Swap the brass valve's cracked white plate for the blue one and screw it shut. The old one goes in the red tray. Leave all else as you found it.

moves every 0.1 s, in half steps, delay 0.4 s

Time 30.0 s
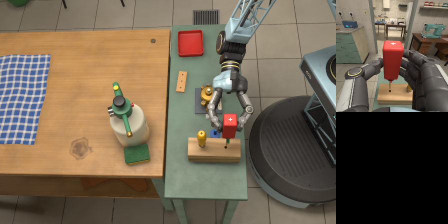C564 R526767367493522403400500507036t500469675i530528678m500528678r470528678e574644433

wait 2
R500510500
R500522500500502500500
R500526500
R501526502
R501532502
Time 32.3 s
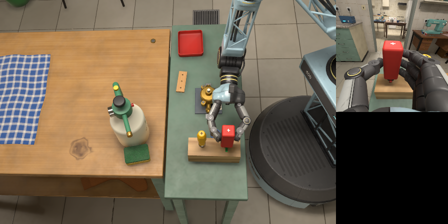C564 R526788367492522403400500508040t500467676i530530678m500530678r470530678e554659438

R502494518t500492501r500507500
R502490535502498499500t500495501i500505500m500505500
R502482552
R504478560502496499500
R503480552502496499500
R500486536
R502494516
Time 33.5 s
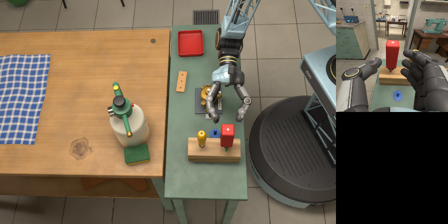C564 R527782383494524403400500506054t500460676i530537678m500538678r470538678e562654443

Rt500475505i500536502m500525504r500537502
Rt500458503i500560495m500536503r500564493
Rt500454498i500569481m500544498r500574477
Rt500469496i500546483m500532496r500550479
Rt500484496i500525486m500518496r500525484
Rt500491497i500514489r500509492
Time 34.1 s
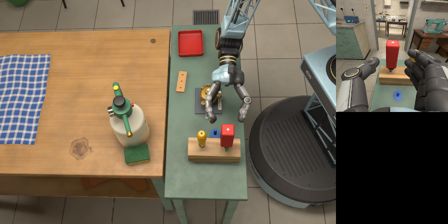C564 R527782383494524403400500506095t500441681i530570681m500559683r470571681e562654443

Rt500495498
R500500500502500499500t500499498m500499499
R491498503506506500500t500505499m500495499
R481498507513514500500t500508499m500492499
R474498511516522498500t500510500m500491500
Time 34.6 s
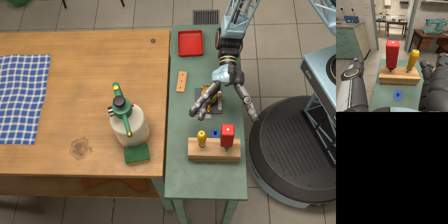C564 R527782383494524403400500506152t500407677i530622659m500590679r470623658e562654443

R471496514520526495500t500510500m500490500
R471496519523528494500t500510500m500490500
R474496522523530494500m500489500
R477496525523530494500t500506499m500489500
R480496528523528492500t500506499m500489500
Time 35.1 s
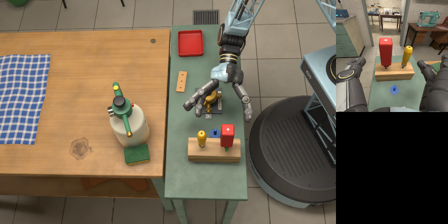C564 R521782385481535408402501520137t500419676i530624657m500579678r470625657e570648439

R483496529522528490500t500507499m500495500
R484496533522530490500t500508500m500496500
R489498536521528488500t500501500
R492498537521528486500t500503501i500497503m500486500r500497503
R492498539519528487500t500498500i500501500m500499500r500500501
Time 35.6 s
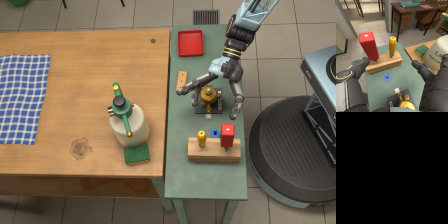C564 R514782393462555426411501546111t500429676i530624657m500564678r470625657e587638432

R494496538519528487500t500503500
R492496539518528485500t500504500i500501499m500501500
R492498539517528483500m500503500
R492502537517528481500t500503500i500501499r500501498
R493502534517528481500
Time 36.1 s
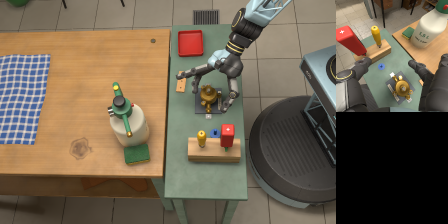C564 R512782404453572448426501568104t500432676i530625657m500559678r470625657e602633426

R495506529513526483500r500503497
R500508525511524483500
R503514520511524483500e497502480
R507522514509524484500
R512530511509526482500
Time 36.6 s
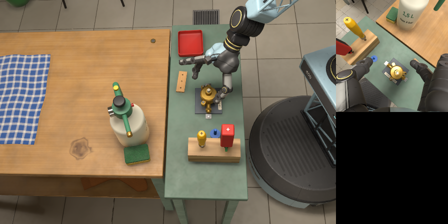C564 R510782414456585471447501585102t500435676i530623659m500561678r470620661e609631423

R514532510507526483500
R516532509507526483500
R515534512506528481500
R515534514504530482500
R515536514504530482500
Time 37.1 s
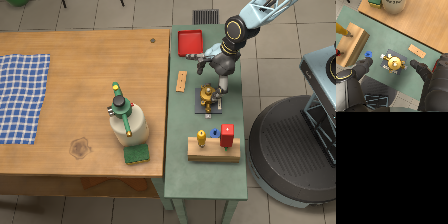C564 R512789419464593487467501595102t500435676i530623658m500561678r470622659e606632419

R515534514503530480500
R512528511503524484500
R507520508500516489500
R506510504500508494500
R503506501501504497500
